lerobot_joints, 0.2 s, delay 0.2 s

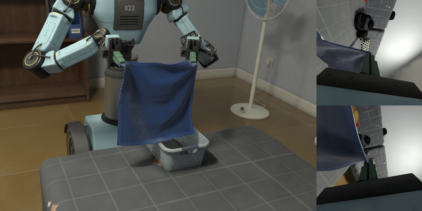R joints 28 35 -43 130 -16 -71 -34, 515 -169 432, 99 2 -17, 17 0 99, 3. L joints 23 34 -34 126 8 -47 124, 514 112 416, 89 -42 -18, 16 -7 98, 3. Torso joints 70. Camera 1609 -539 761, -83 39 -38, 40 91 6
{"right_j1.pos": 28.1, "right_j2.pos": 34.8, "right_j3.pos": -42.5, "right_j4.pos": 130.0, "right_j5.pos": -16.4, "right_j6.pos": -71.4, "right_j7.pos": -33.9, "right_grip.pos": 2, "left_j1.pos": 22.7, "left_j2.pos": 33.6, "left_j3.pos": -34.1, "left_j4.pos": 125.9, "left_j5.pos": 8.2, "left_j6.pos": -47.2, "left_j7.pos": 124.0, "left_grip.pos": 2, "t1.pos": 70.0}

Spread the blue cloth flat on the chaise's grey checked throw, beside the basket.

{"right_j1.pos": 26.6, "right_j2.pos": 41.2, "right_j3.pos": -34.7, "right_j4.pos": 125.3, "right_j5.pos": -15.1, "right_j6.pos": -72.6, "right_j7.pos": -30.0, "right_grip.pos": 0, "left_j1.pos": 30.4, "left_j2.pos": 16.5, "left_j3.pos": -41.9, "left_j4.pos": 113.4, "left_j5.pos": 0.0, "left_j6.pos": -51.1, "left_j7.pos": 122.5, "left_grip.pos": 0, "t1.pos": 69.7}
